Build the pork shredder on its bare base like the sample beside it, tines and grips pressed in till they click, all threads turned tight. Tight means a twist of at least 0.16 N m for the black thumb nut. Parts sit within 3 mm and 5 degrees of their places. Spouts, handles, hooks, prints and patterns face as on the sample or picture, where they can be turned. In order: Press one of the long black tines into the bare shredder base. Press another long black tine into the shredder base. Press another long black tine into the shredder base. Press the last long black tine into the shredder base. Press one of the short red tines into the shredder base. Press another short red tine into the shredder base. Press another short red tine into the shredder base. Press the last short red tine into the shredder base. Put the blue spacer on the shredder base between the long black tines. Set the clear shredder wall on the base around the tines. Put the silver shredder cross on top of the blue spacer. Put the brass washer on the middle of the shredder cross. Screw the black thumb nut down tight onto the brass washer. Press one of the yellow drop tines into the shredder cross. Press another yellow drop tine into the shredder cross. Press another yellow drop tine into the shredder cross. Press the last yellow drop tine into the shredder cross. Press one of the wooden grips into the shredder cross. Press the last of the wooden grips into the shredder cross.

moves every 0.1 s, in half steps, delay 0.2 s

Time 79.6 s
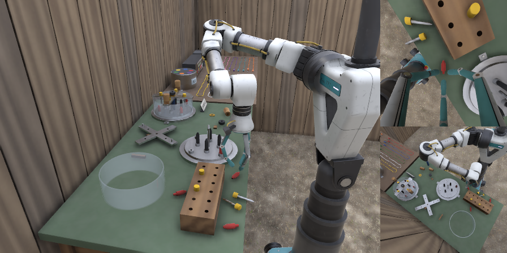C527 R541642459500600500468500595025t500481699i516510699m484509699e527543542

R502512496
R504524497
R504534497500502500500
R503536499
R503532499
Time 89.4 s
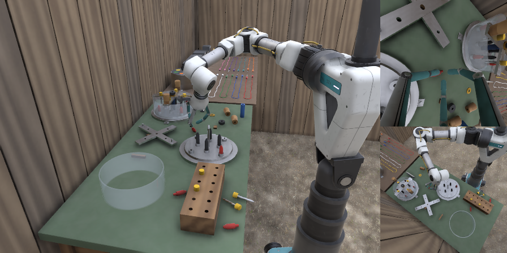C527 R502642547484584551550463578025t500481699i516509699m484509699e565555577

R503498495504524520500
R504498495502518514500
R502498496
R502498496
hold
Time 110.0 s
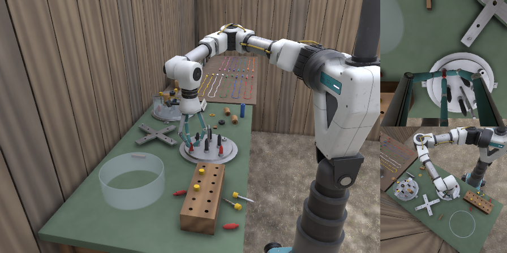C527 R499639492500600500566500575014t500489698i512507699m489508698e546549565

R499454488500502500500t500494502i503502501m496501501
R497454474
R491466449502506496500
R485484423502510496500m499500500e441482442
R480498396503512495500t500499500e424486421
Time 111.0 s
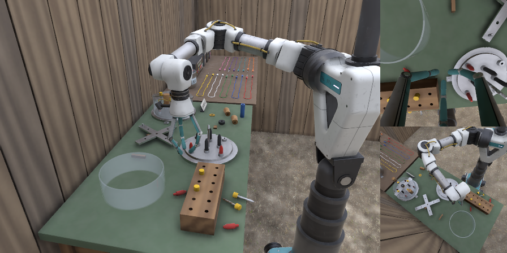C527 R493632464506600502574494566027t500480700i517510700m483510699e526543541

R476504376503516495500
R478508382503514495500
R482524401502512496500
R485538427501508498500
R493546457
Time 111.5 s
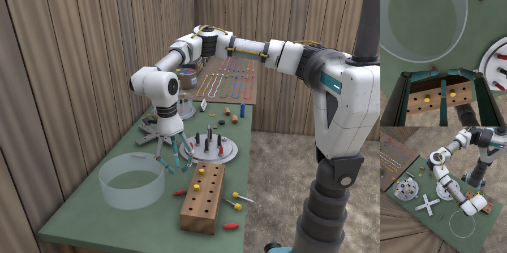C527 R488633440511599504581489558027t500480700i517510700m483510699e516545520

R498542481500502500500
R501526494
hold
hold
hold
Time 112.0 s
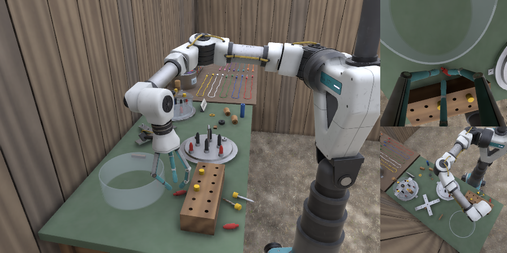C527 R486642432512599504582488556027t500480700i517510700m483510699e512550509

R503512499
R503526499
R503536499
R504536497
R502530496
R501524498
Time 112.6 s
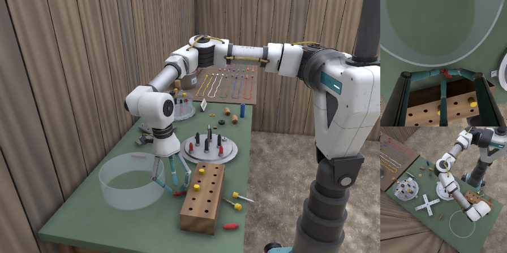C527 R486646432512599504582488556027t500480700i517510700m483510699e512553509

R501514498
R503506499
hold
Rt500503500i497498500m502499500
Rt500506500i495497500m504498500
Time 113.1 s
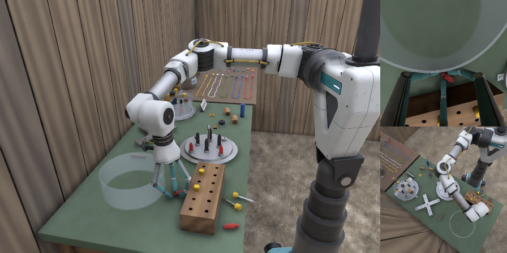C527 R486651432512599504582488556027t500480700i517510700m483510699e512555509

Ri495497500
Rt500504500m504498500
Rt500504499i495497498m505497499
Rt500504498i494496497m506497498
Rt500506498i492495497m506497498
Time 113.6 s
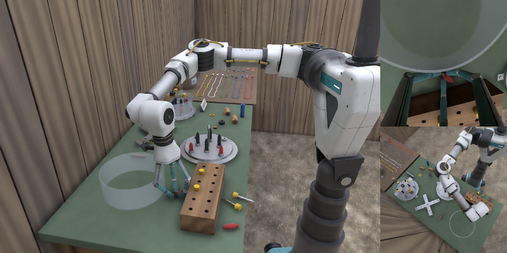C527 R486651432512599504582488556017t500486700i512507700m487508699e512555509

Ri493496498m506497498
Rt500505499
Rt500504499
hold
Ri494497498
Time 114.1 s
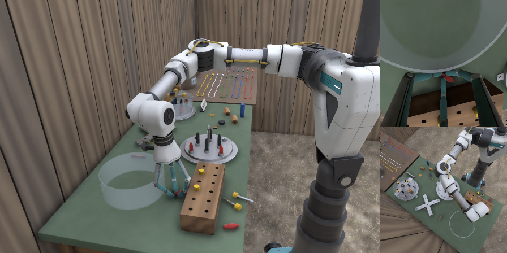C527 R486651432512599504582488556014t500488699i511507700m488507699e512555509

R503496499
R503482499t500503499
R503464499
R501434498
R500412504e508450512
R493398519500502500500
R486398540500506500500
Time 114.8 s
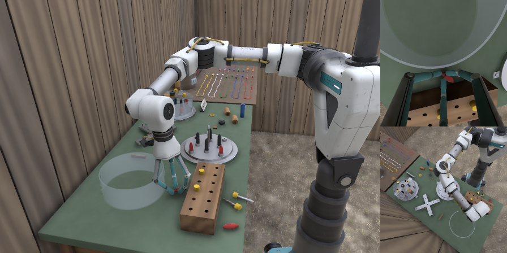C527 R486644432512599504582488556014t500487699i511507700m488507699e513550510

R475418568500510500500
R467444590500510500500
R461472608500512500500
R456492614500512500500
R455500616500514500500
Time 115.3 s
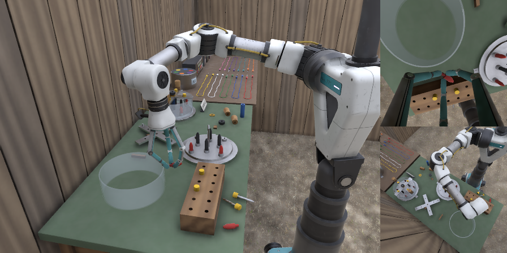C527 R482627443511599503585489552014t500487699i511507700m488507699e516543519

R455504616503514499500
R455504616503514499500
R458506615502512501500e525506551
R461514603502512501500
R468528587502510501500
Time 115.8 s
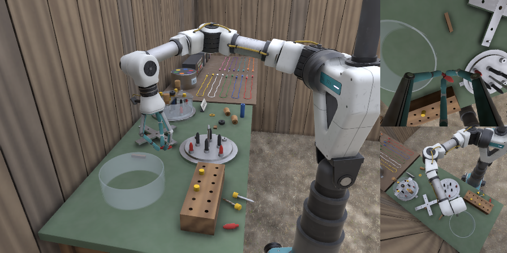C527 R471627471512599502590488542014t500487699i511507700m488507699e523545536

R477554558502508501500
R488578534
R497584512
R501576503
R501560498499500502500
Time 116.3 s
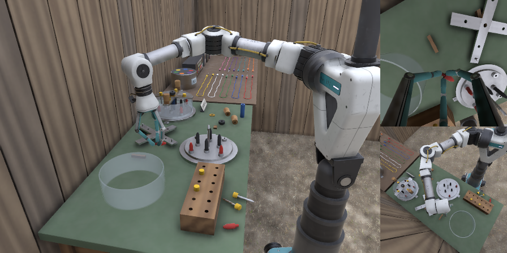C527 R466635486513599501592488537013t500488699i511507700m488506699e525549541

R504548497
R501532498
R503522499m506499498
R501510498
hold
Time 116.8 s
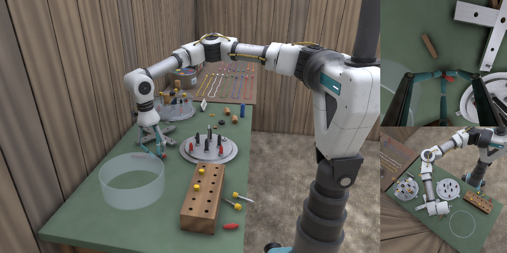C527 R466649487512599501592488536013t500488699i511507700m488506699e524555541

hold
hold
Rt500501500i497499499m502499499
Rt500499500i499500500m500500501
Ri501500500m499501500
Rt500498500i502501500m499501500
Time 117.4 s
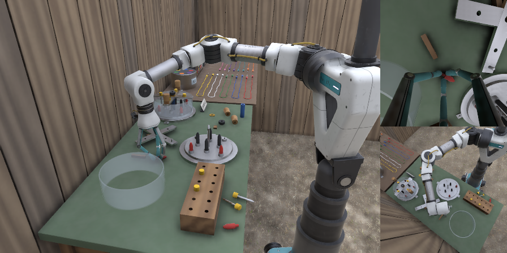C527 R465651487512599501592489536013t500488699i512506700m489506699e524556541

Rt500498500m498501500
Rt500497500i502502500m498502500
Rt500497500i503502500m498502500
Rt500497500i503502500m498502500
Rm498501500
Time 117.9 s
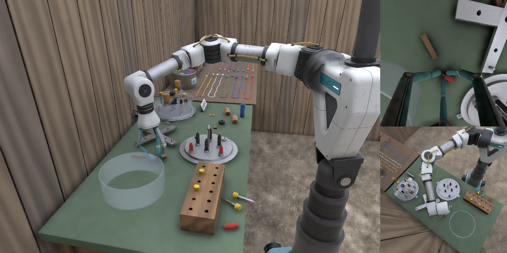C527 R465651487512599501592488537020t500484699i514508700m486508699e524556541

hold
Rt500499500
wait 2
R504480497
R504464497
R505454498499502506500
R509458500499504513500
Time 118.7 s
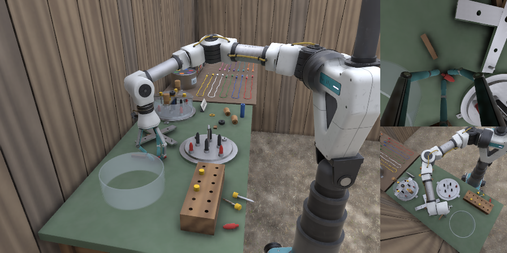C527 R465649487512599501592489537026t500481699i517510700m484510699e525555541

R512472503498508523500
R514482502496510531500e543478555
R519492502495512540500
R520494500493512543500
R522498501491512542500
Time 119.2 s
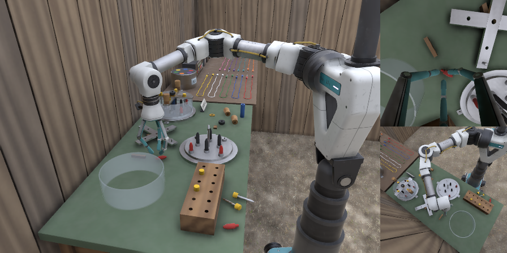C527 R466643487497600499595503532026t500481699i517510700m484510699e532550550

R519498502491512542500
R519500502491512542500
R520500500491510542500
R520500500490510541500
R520500500487510542500
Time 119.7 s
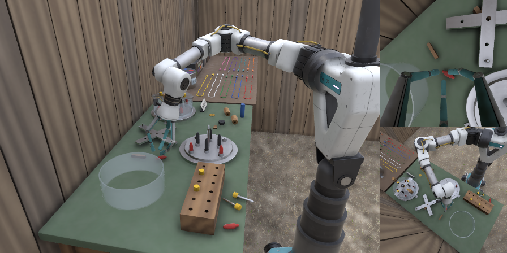C527 R468643488468595496592532523026t500481699i517510700m484509699e541549560

R518500499488510541500e540520532
R518502499489510537500
R512500499491506529500
R509500500493504521500
R505496498497502512500
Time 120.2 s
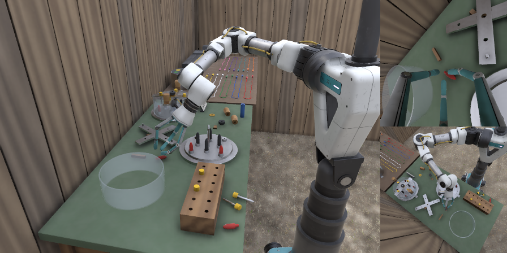C527 R469642488440579492578561513026t500481699i517510700m484509699e550553568

R504498497
hold
hold
hold
R502500501500496500500
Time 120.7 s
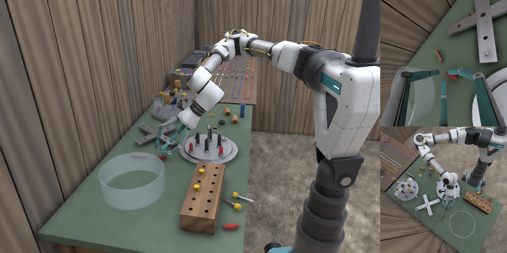C527 R470642488432573491573568509026t500481699i517510700m484510699e553556570

R502500501500492500500
R501504503500486500500
R502506501500480500500
R501514503500480500500
R501520503500484500500
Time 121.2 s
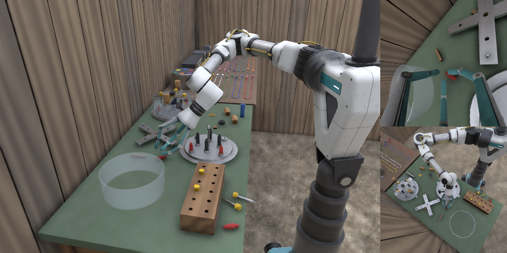C527 R470643488433573486572568515026t500481699i517510700m484510699e555556572

R503526499
R502526496e499506502
R502524496e495504497
R501520498t500502500i497498499m501499500
R503514499t500504500i495497499m503498500
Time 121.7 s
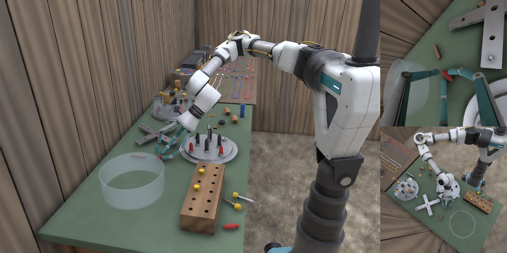C527 R470648488435573481571568520026t500481699i517510700m484510699e557557573

R503510499t500504500i496498500
Rt500504500i497498500m503498500
Rt500503500i498499500m503499500
Rt500503499i496499499m504499499
Rt500503498i494498498m506498498
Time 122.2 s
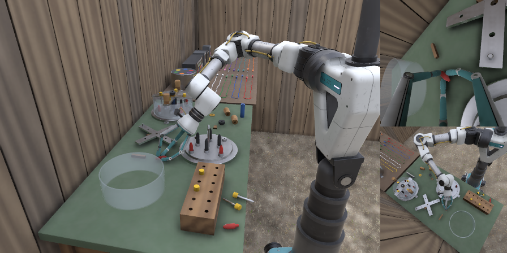C527 R470651488435573481571568520016t500486699i513506699m486506699e556558572

Rt500505499i493497498m507498498
R502496496t500504499
R502482496
R504468495501500498500m507498498
R509456491500500491500t500502500i493498498
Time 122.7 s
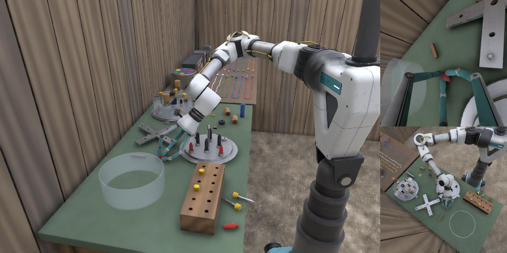C527 R470651488435573482571568520013t500488699i512505699m487506699e556558572

R515454483498502481500t500501500i492498498
R521460474498504471500
R527464466497504463500e474462479
R530468463498504457500
R531468462499504455500
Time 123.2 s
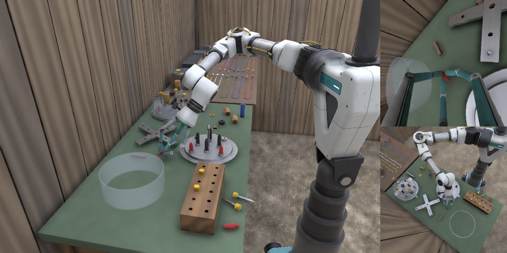C527 R473643486444581482579559518012t500489699i511505699m488506699e555554572

R531470462499504455500m508498498
R531472462499506455500
R531472462499506455500
R531472462501506454500
R530472459501506454500
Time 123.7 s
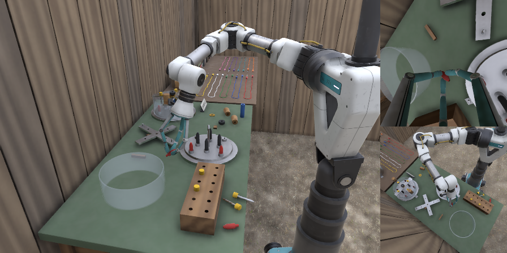C527 R481638478473595482594530514012t500489699i511505699m488506699e547547565

R532474460503506455500m508499498
R531474462503506455500i492499497e455490450
R531474462505506456500e453494445
R529476461507506457500e455496444
R531476462507506457500
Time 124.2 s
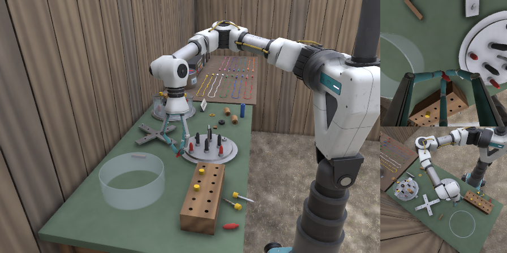C527 R490633470505599484599496509012t500489698i511505699m488506699e536545554

R531478462507506457500
R531478462509506458500
R531478462509506458500
R531478462511506457500
R531480462511504457500
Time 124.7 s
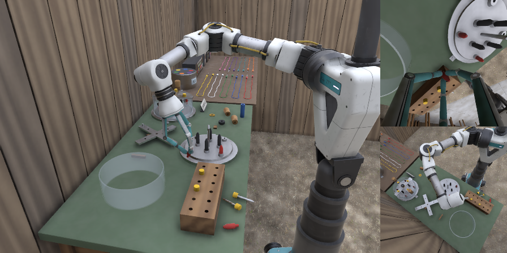C527 R498628462537592488593464504012t500489698i511506699m488506699e526545541

R531480462511504457500
R529486465511504463500
R525492470510504469500i492499498
R518506480507502479500t500501500
R512516488504500486500t500500501
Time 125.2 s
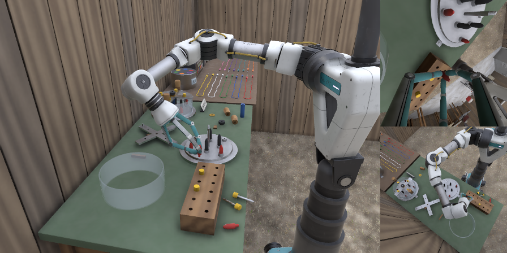C527 R506623454563577493577437497012t500489698i511506699m488506699e518549527

R507516494i491499497
R505508498t500500499
Rt500500499
Ri492499498
Rt500502499i494497498m507497498
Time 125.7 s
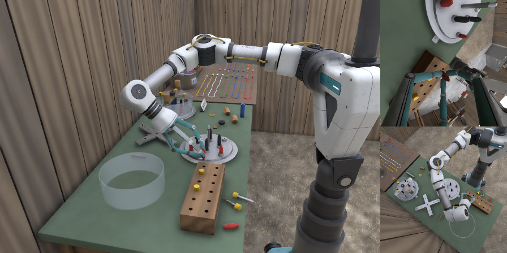C527 R508625452569572495572431495012t500489699i511506699m487506699e516553522

R501500498
R503510499
R505522498i493498498m506498498
R505528498
R505528498499500502500m507499498
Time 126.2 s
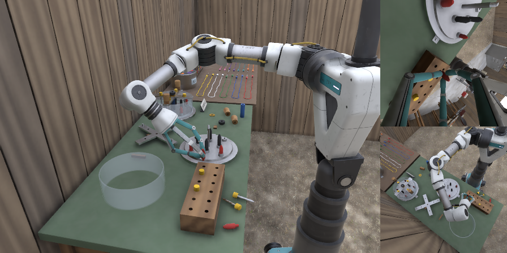C527 R508626452569572495572431495012t500490698i512505699m488505699e516554522

R503522499
R503516499
R503512499
R503510499i492499498
hold
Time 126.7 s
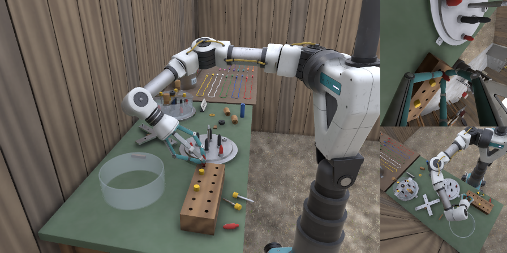C527 R509632453569572494572431495012t500490698i512505699m488506699e516557522

R503502499
Rt500501500
hold
hold
R502502496
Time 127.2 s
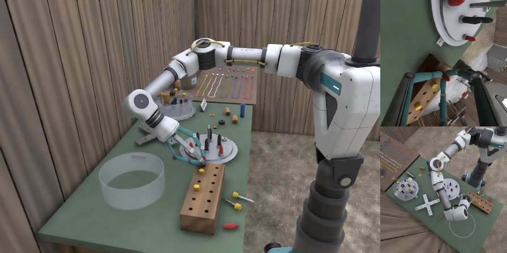C527 R509633453569572495572431495012t500490698i511506699m488505699e515557522

R502506496i494499498m505499498
Rt500501500i498500500m502500500
R503498499t500499500i501500500m499500500
Rt500498500i501501500m499501500e500496500
Rt500498500i501501500
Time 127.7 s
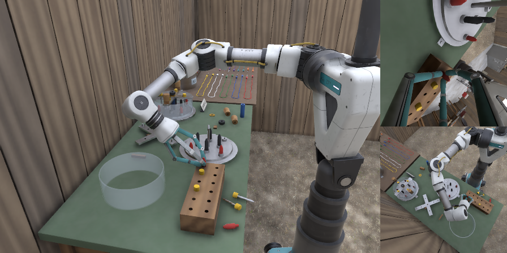C527 R509634453569572495572431495013t500490698i512506700m487506699e515558522

hold
hold
hold
R504496497500500504500
R505494498500500513500t500498500i502501500m498501500
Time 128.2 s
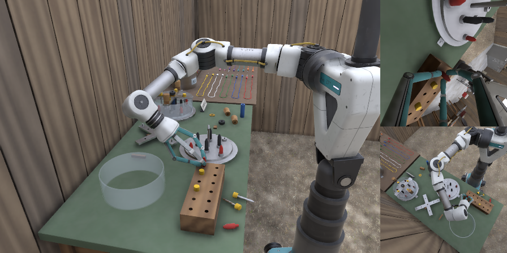C527 R509634453569572494572431495016t500488698i513507699m486507699e515557522

R508490497502500525500t500496500i503502500m497502500
R512488497503500532500t500496500i503502500
R512488497504500539500t500496501i502502500m499502500
R514490498504500544500t500497501
R514490498503500546500
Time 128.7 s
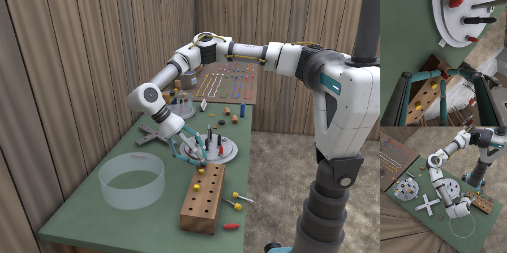C527 R509634452557582495582443494023t500483698i516509700m483508699e517552526

R515490496503500546500e525446532
R515494496503500546500t500499500e525444527
R515496496503500546500
R515498496502500543500
R515498496502500538500
